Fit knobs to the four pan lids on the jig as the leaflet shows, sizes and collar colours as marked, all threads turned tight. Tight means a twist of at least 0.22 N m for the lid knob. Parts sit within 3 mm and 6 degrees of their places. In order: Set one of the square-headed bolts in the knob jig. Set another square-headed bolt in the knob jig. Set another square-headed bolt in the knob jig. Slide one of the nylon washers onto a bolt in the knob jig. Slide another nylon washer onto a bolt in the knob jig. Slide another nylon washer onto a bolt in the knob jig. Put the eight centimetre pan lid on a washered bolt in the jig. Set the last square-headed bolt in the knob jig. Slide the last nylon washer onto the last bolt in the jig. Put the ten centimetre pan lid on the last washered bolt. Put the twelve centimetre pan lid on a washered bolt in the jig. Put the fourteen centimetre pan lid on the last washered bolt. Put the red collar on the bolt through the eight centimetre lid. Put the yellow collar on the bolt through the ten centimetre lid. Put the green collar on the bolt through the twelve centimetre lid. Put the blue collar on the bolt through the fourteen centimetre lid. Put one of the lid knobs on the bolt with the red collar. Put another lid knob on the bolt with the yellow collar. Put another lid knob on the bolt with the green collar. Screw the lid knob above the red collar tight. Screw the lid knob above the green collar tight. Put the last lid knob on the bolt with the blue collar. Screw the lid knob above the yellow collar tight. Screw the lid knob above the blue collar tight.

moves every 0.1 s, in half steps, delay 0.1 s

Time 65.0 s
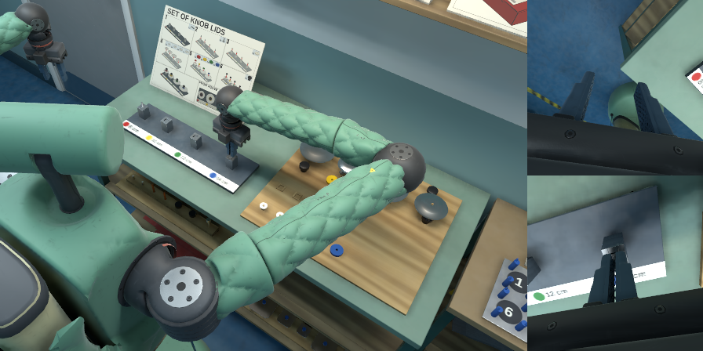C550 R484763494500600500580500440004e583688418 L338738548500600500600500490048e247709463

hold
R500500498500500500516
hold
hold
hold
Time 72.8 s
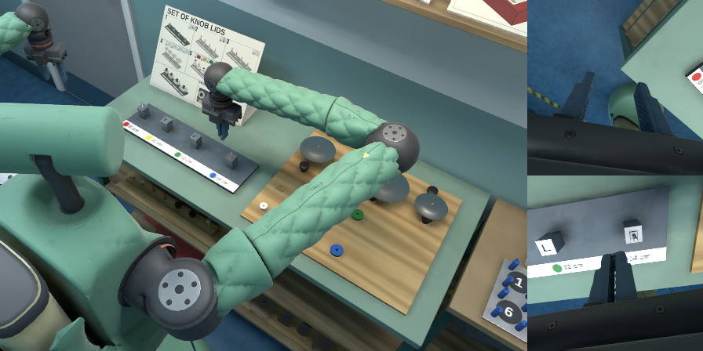C550 R475747500501600499586499449004e576678425 L338738548500600500600500490048e247709463

R424504552502514500500e430506575
R432508545502514500500e437514565
R447512536502512500500e448516552
R464518525502508500500e461518539
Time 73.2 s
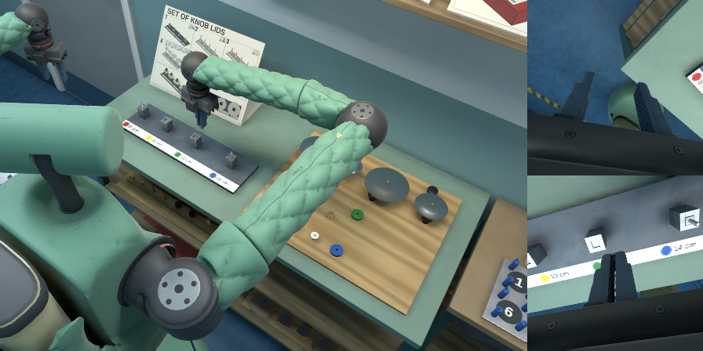C550 R458748511500600499580499440004e562678440 L338738548500600500600500490048e247709463

R483524511502504500500e476518524
R496526500
R502524496
R500520498
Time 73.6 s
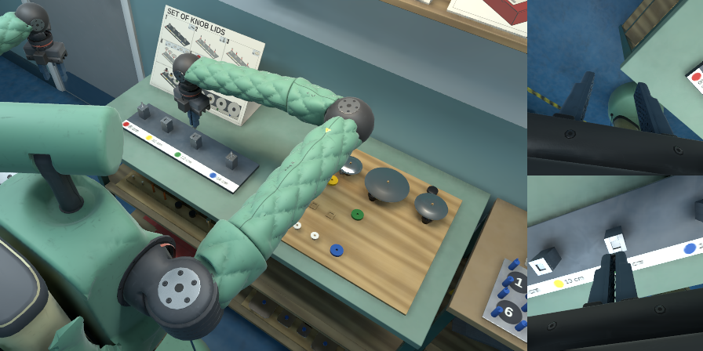C550 R453754515500600500578500437004e557680445 L338738548500600500600500490048e247709463

R500516498
R500512498
R500508496
R500506496
